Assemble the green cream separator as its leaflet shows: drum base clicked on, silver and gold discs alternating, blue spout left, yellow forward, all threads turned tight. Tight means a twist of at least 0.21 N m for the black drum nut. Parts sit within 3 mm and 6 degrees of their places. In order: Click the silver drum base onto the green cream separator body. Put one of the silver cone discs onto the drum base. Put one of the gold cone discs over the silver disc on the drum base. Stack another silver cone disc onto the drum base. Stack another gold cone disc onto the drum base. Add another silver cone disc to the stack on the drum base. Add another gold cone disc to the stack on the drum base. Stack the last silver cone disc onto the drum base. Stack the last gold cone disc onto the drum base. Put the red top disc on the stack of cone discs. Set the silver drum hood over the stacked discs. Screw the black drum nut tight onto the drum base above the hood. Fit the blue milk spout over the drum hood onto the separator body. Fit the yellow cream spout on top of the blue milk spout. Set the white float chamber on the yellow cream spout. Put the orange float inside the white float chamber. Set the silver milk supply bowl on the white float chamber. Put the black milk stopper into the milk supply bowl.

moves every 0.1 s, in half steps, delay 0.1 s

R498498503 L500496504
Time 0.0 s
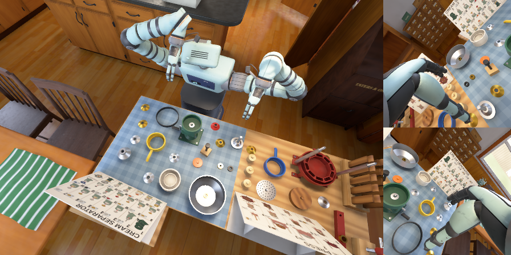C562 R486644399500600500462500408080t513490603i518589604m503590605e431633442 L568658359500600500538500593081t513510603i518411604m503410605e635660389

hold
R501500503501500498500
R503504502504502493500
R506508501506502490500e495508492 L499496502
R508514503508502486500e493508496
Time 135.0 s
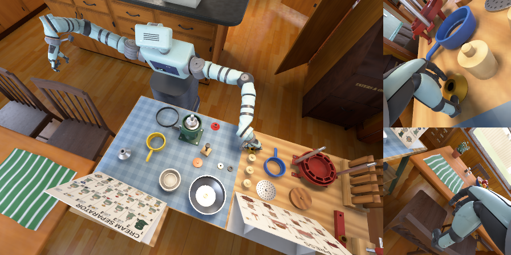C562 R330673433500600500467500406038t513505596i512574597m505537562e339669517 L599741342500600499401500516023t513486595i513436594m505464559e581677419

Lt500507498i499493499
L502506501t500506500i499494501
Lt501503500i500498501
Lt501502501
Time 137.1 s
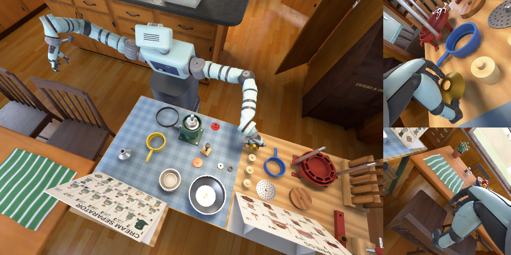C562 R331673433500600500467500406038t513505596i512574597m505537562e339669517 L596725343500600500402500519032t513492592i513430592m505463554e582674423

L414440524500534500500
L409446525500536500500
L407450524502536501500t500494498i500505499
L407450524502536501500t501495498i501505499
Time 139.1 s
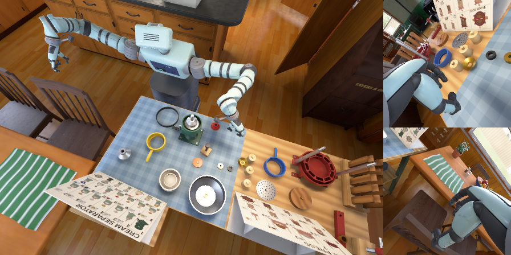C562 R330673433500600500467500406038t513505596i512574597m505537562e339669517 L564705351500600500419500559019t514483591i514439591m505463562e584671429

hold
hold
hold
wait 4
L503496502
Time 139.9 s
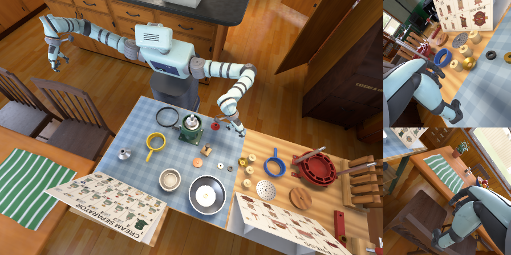C562 R330673433500600500467500406038t513505596i512574597m505537562e339669517 L564705351500600500419500559034t513493593i512428594m505463562e584671429

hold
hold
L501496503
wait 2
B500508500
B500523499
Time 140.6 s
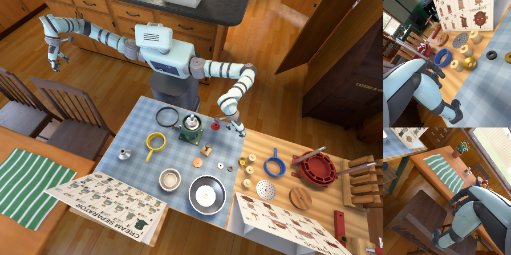C562 R330673433500600500467500406038t513505596i512574597m505537562e339669517 L564705351500600500419500559034t513493593i512428594m505463562e584671430

B500538499
B500547499
B500549499
B500543499
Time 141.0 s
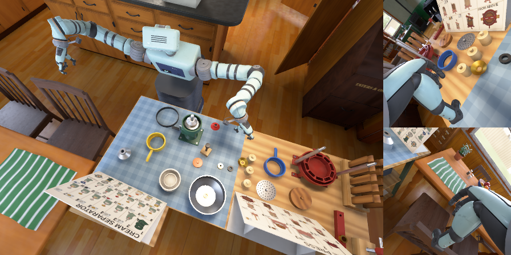C562 R344673428500600500466500406038t513505596i512574597m505537562e353669512 L578705346500600500420500559034t513493593i512428594m505463562e598671425

B500530499
B500514500
hold
hold
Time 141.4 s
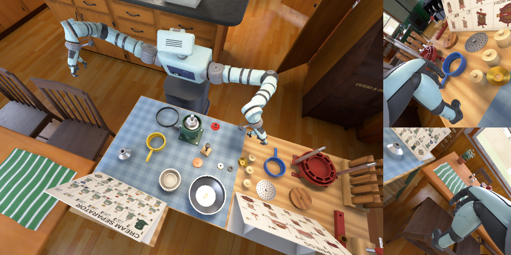C562 R358672424500600500466500406038t513505596i512574597m505537562e366669508 L591705341499600500420499560034t513493593i512428594m505463562e610671420

hold
hold
hold
hold
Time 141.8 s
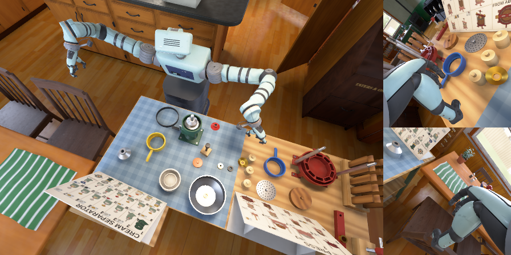C562 R356673424500600500466500406038t513505596i512574597m505537562e366669508 L590704342500600500420500560034t513493593i512428594m505463562e610671420

hold
hold
hold
hold
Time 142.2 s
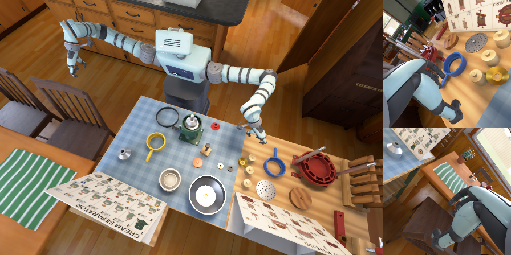C562 R356673424500600500466500406038t513505596i512574597m505537562e366669508 L590704342500600500420500560034t513493593i512428594m505463562e610671420

R502498501 L502500501
Re500492500 Le499492494
R499500502e503482507 Le498484496
Re504474512 Le498478496
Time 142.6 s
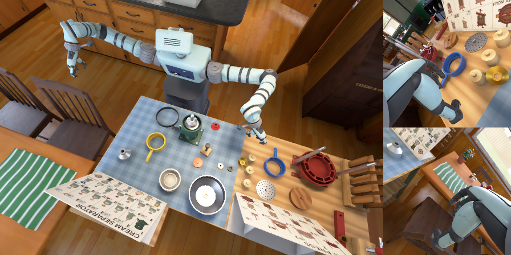C562 R357673424500600500466500406038t513505596i512574597m505537562e366669508 L590705342500600500420500560034t513493593i512428594m505463562e610670420

R501500503e503472511 L501500503e498476496
Re504466512 Le499470494
Re505460515 Le497466493
Re505456515 Le496462495
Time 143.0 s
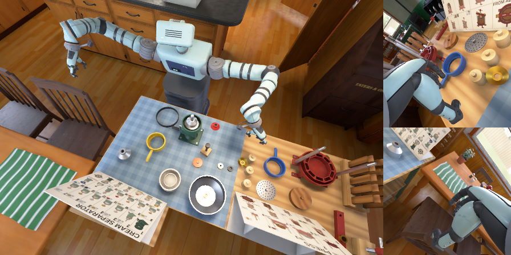C562 R357673424500600500466500406038t513505596i512574597m505537562e367663512 L590705342500600500420500560034t513493593i512428594m505463562e611664421

R501500503e503454514 Le497458493
Re503450514 Le495458492
Re504448512 Le494458491
Re504448509 Le494460491
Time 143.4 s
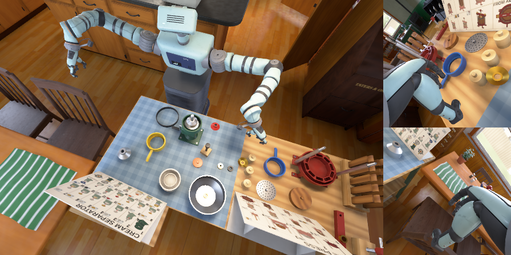C562 R356673424500600500466500406038t513505596i512574597m505537562e368653516 L590705342500600500420500560034t513493593i512428594m505463562e610655421

Re503450507 Le494462491
Re502450504 Le492464490
Re501452503 Le492464490
Re502452501 Le492466490
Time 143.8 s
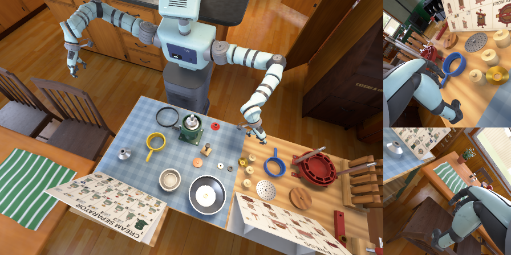C562 R357674424500600501466501406038t513505596i512574597m505537562e369641519 L590705342500600500420500560034t513493593i512428594m505463562e609646419

R501496503e500454500 Le492468490
Re501456498 L501496503e491470492
Re500458496 Le491472492
Re500462496 Le491474492
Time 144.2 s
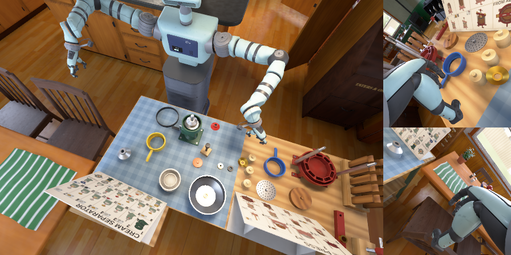C562 R357673424500600500466500406038t513505596i512574597m505537562e370631520 L590705342500600500420500560034t513493593i512428594m505463562e608639418

R501496503e499468494 Le491480492
Re499474494 Le493484493
R502496501 L501494503
Re500486496 Le495492497
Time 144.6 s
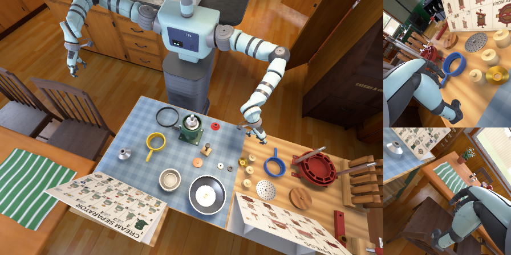C562 R357673424500600500466501406038t513505596i512574597m505537562e370624520 L590705342500600500420500560034t513493593i512428594m505463562e606634417

R501494503
Re499490497 Le497494498
R501496503
hold
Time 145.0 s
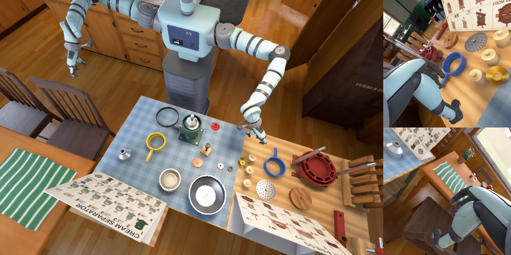C562 R356673424500600500466500406038t513505596i512574597m505537562e370622520 L590705342500600500420500560034t513493593i512428594m505463562e606633417

hold
hold
hold
Lt500502503i500497504
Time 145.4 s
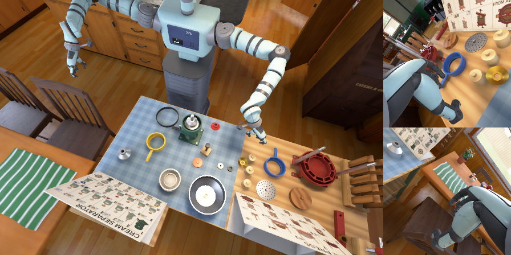C562 R356673424500600500466500406038t513505596i512574597m505537562e370621519 L590705342500600500420500560034t513493593i512428594m505463562e606632417

Lt502506508i500492509
Lt501512510i500487510
Lt500515507i500487506
Lt500511503i501494502
Lt499505501i501497500
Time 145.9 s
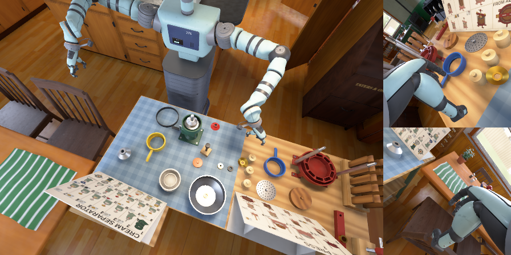C562 R356673424500600500466500406038t513505596i512574597m505537562e370621520 L590705342500600500420500560053t514504603i512414604m505463562e606632417

Lt499502500
hold
hold
L497486498506512494500t500497501i500503501
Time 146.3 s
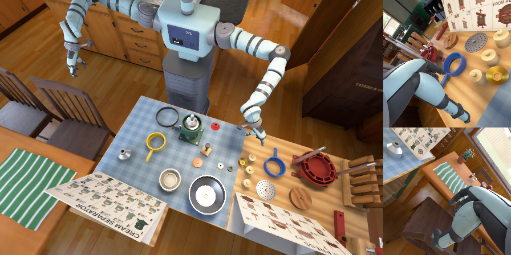C562 R356673424500600500466500406038t513505596i512574597m505537562e370621520 L590705342500600500420500560060t513510603i513411604m505463562e606632417

L492478495515526488500t500495501i500505501
L486490489517530485500
L483508485514530485500t500496501i500504501
L483518485514530485500t500495501i500506501
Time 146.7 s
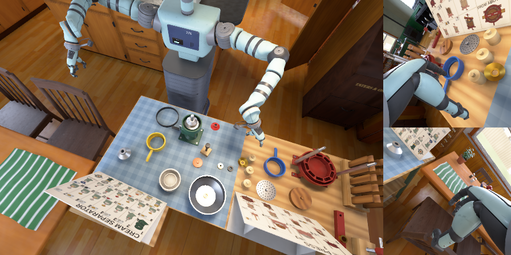C562 R356673424500600500466500406038t513505596i512574597m505537562e370621520 L588703340510599509432500573053t513505605i513416605m505463562e604632415

L485520486513530482500t500498500i500502500
L484520488512530481500t500497501i500504501
L483518489511528483500t500494501i500506501m500500498
L483520489509528482500t500501500i500499500m500500501
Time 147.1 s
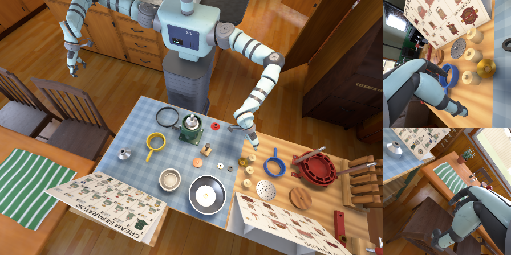C562 R356673424500600500466500406038t513505596i512574597m505537562e370621520 L585708337526595515450500587048t513502605i513420606m505463562e600636410

L484520488507530481500t500502499m500500501
L484520488507530481500
L483520489506530480500
L483522489504530479500
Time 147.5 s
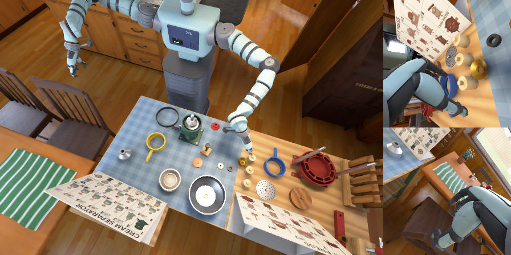C562 R356673424500600500466500406038t513505596i512574597m505537562e370621520 L582713334543589513471500596049t513503605i513419606m505463563e595640406

L485522490504530479500
L485522490504530479500
L485520490501530479500e480512487
L485520490499530478500
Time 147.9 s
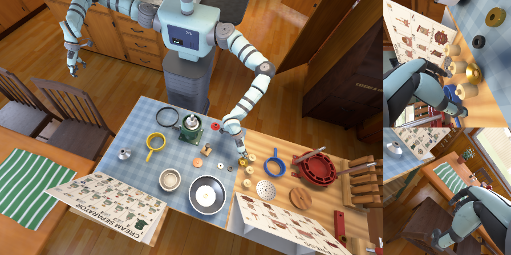C562 R356673424500600500466500406038t513505596i512574597m505537562e370621520 L578718331559581504493500600049t513503605i513419606m505463563e591644404

L483522489499530478500
L486522492498528480500
L486522492497530479500
L488524493494530480500
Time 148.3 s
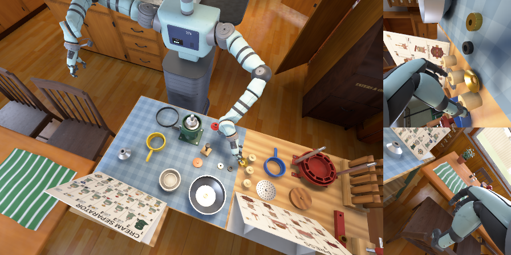C562 R356673424500600500466500406038t513505596i512574597m505537562e370621520 L575723328571570489516500599049t513503605i513419606m505463563e588647402

L489526495494528480500
L490532496495524485500
L492540497496520488500
L497526498
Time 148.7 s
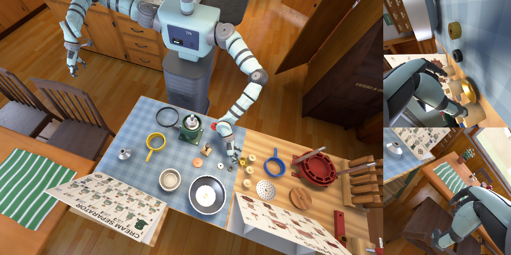C562 R356673424500600500466500406038t513505596i512574597m505537562e370621520 L573730325576559472535500594049t513503605i513419606m505463563e586653401

hold
hold
hold
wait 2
L503496499
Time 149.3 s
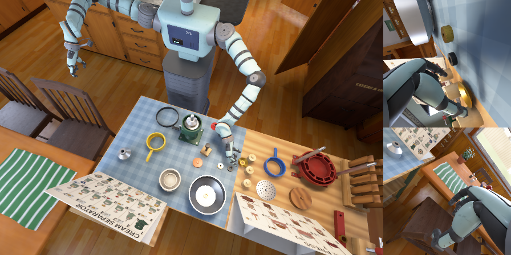C562 R356673424500600500466500406038t513505596i512574597m505537562e370621520 L572733325576558470537500593049t513503605i513419606m505463563e585655401

hold
hold
hold
L519508496
L535520489
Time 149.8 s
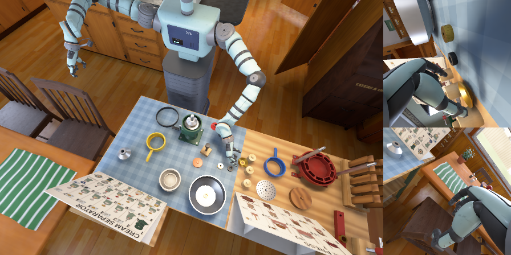C562 R356673424500600500466500406038t513505596i512574597m505537562e370621520 L573732325576558470537500593049t513503605i513419606m505463563e585655401

L535522489500502500500
L530518490e492512497
L522512495
L514506497
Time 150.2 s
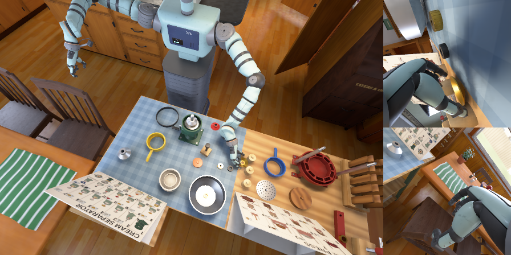C562 R356673424500600500466500406038t513505596i512574597m505537562e370621520 L580737322576557469538500593049t513503605i513419606m505463563e584658401

L507502500
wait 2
Lt500498500i500502500
Lt500496500i500504500
Lt500496500
Lt500496500i500503500
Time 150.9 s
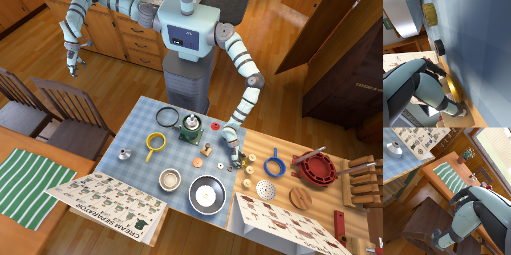C562 R356673424500600500466500406038t513505596i512574597m505537562e370622520 L581739321576557469538500592045t513501605i513422606m505463563e584659401

Lt500496500i500503500
Li500503500
Lt500497500i500503500
Lt500497500i500503500
Lt500497500i500503500
Lt500502500i500499500
Lt500498500i500503500m500500499
Lt500494500i500506500m500500497
hold
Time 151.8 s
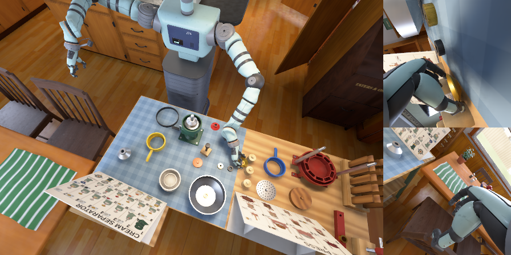C562 R356673424500600500466500406038t513505596i512574597m505537562e370622520 L581739321576557469538500592038t513496605i513427606m505463562e584659401

L496490502t500493500i500506500m500500497
L491484506i500506500m500500497
L489474507i500507500
L489466507t500494499i500506499m500500497
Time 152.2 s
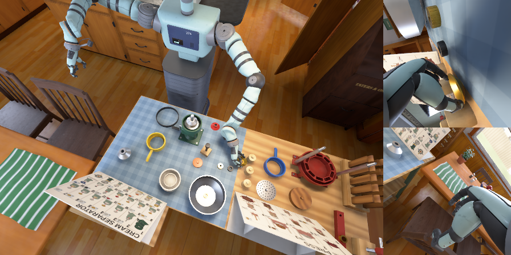C562 R356673424500600500466500406038t513505596i512574597m505537562e370622520 L580737322576558469538500592029t513490605i513432606m505463558e585658401

L490460505t500493499i500506499
L492458505t500498500i500504500m500500505
L495470504t500497500i500504500
Lt500497500i500503500
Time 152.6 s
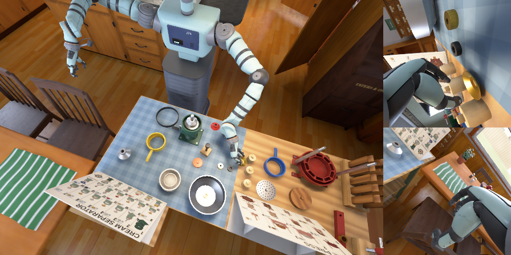C562 R356673424500600500466500406038t513505596i512574597m505537562e370622520 L578729323576557469538500592021t513485604i513438605m505464559e587653402

Lt500496500i500504500
Lt500496500i500504500
Lt500496500
L501496503t500496500i500504500
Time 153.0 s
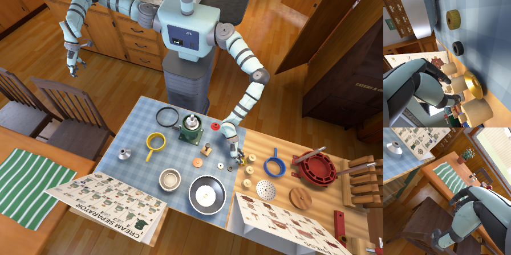C562 R356673424500600500466500406038t513505596i512574597m505537562e370622520 L578729323576558469538500592015t513481604i513443605m505463562e588652402

Lt500496500i500504500
Lt500502500i500497500
L502486501t500509500i500489500
L502472501t500515500i500483500
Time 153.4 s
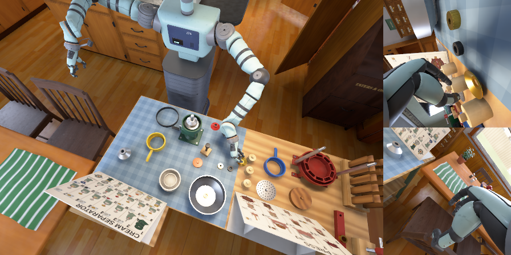C562 R356673424500600500466500406038t513505596i512574597m505537562e370622520 L578728323576558469538500592013t513479604i513444605m505463562e588652402

L501464503t500518500i500481500
L501462503t500518500i500482500
L502474501
L500488500
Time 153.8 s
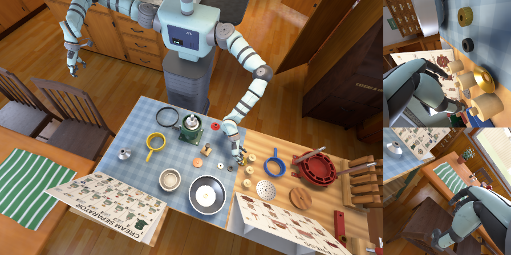C562 R356673424500600500466500406038t513505596i512574597m505537562e370622520 L578721323576557469538500592044t513499605i513421606m505463562e590648403

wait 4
L501498503
hold
L501498503
hold
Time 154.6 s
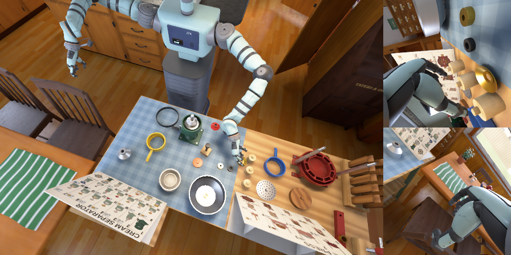C562 R356673424500600500466500406038t513505596i512574597m505537562e370622520 L578721323576558469538500592050t513503604i513418605m505463562e590648403

hold
L486508510
L475524517
L476548516
L484562511e468542487
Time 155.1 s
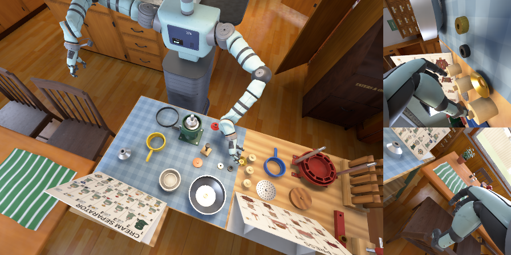C562 R356673424500600500466500406038t513505596i512574597m505537562e370622520 L574725325576558469538500593050t513503604i513418605m505463562e589650402

L490542508
L497512505
L501498503
hold
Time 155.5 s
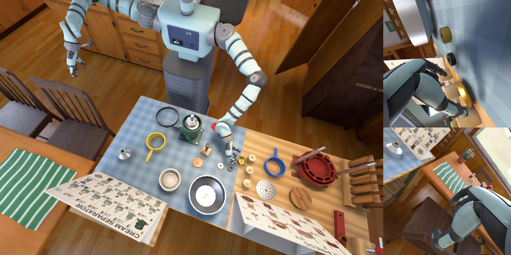C562 R356673424500600500466500406038t513505596i512574597m505537562e370622520 L572733326576557469538500593050t513503604i513418605m505463562e585655401

L504500500
L520512494
L533524488
L535524489
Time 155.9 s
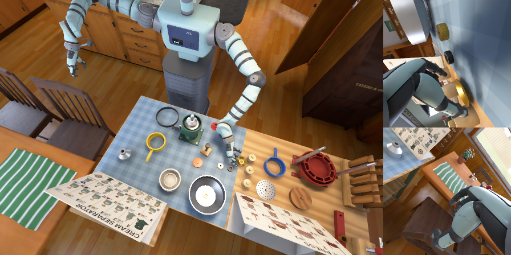C562 R356673424500600500466500406038t513505596i512574597m505537562e370622520 L575735325576557469538500593050t513503604i513418605m505463562e585656401

L530518490
L520512494
L514508497
hold
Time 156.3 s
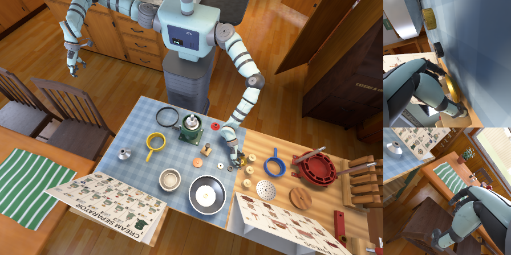C562 R356673424500600500466500406038t513505596i512574597m505537562e370622520 L581740323576558469538500593050t513503604i513418605m505463562e585660402

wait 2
Lt500495500i500505500
hold
Lt500495500i500505500
Lt499495500i499505500
